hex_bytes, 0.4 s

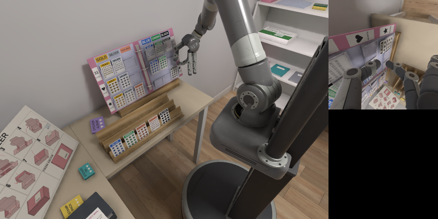R 71 593 1078, -53 85 4, 62 42 -66, 13, tips 0 -19 176, 30 123 159, 0 17 179, -30 123 159. Base. Camera 1558, -2 68 73, 100 3 0

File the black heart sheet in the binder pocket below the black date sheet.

4E6A6E81164D7FA8F3EB1800800800800800800800800800800800800800800800
